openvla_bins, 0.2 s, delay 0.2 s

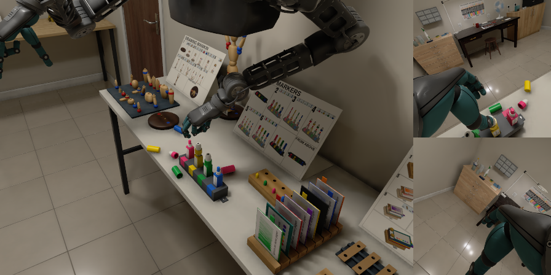R -446 -171 774, -1 84 54, -74 36 -57, 96, tips 15 -12 123, 23 106 124, 6 106 125, -10 40 66. L -36 -22 1112, -13 63 76, 91 -23 35, 46, tips 15 -16 124, 24 -77 125, 6 -77 125, -10 -40 66. Base. Camera 1585, 1 -84 -54

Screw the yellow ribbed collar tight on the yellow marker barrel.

128 128 128 128 128 128 255 128 128 128 128 128 128 128 128 128 128 128 128 130 132 134 108 118 106 123 128 128 128 128 128 128 128 128 128 128 128 128 128 128 128
